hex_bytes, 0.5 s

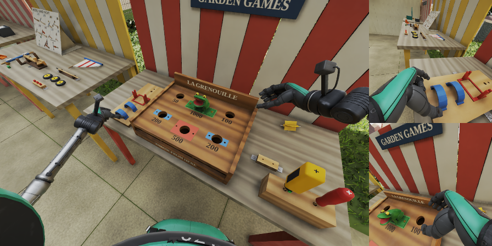R 272 331 387, -66 67 33, 45 0 89, 52, tips 15 14 124, 21 81 125, 4 80 125, -12 81 122, -27 83 109. L -363 514 507, 37 70 61, 85 0 -52, 57, tips 15 2 124, 15 -96 126, 6 -44 74, -10 -40 66, -21 -40 60. Base. Head 8 45. Camera 1333, -1 76 65, 100 1 0

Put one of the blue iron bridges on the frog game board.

8008008008008008007558008008008008008008008008008008008008008008007E780B9A0800800800689800800800800800800800800800800800800800800800800800800800800
